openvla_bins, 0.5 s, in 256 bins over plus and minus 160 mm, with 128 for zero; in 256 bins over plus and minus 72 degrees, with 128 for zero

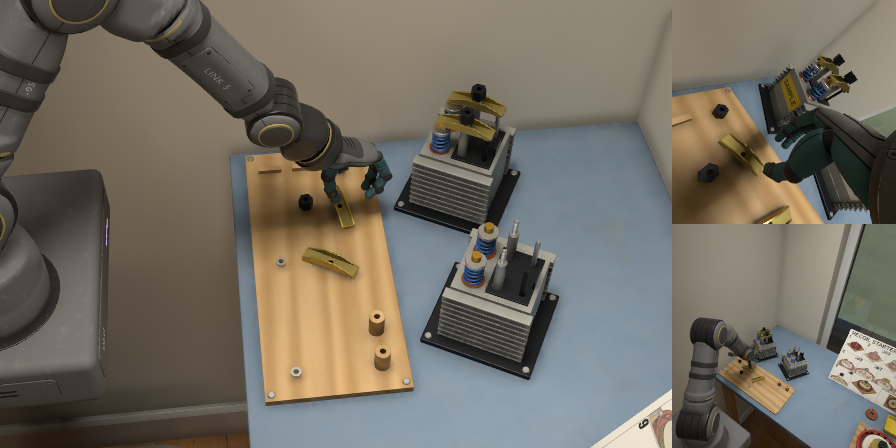R 23 -42 1354, 0 64 77, 94 -26 22, 30, tips 13 16 104, 20 58 105, 5 58 105. Base. Camera 1071, 0 -64 -77

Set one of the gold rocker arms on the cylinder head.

119 124 141 128 130 130 92 128 129 128 128 128 128 128 128 128 128 128 128
